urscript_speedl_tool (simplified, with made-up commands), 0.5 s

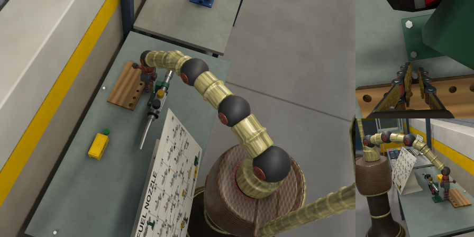R -27 1531 967, 0 100 0, -40 0 -92, 13. Base. Camera 1556, 8 89 45, 100 -9 0

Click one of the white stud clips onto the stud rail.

speedl(in_tool([-0.014, -0.002, -0.118, -0.18, -0.16, -0.12]), a=5)
rq_move(241)
set_base([0.000, 0.000, 0.000])
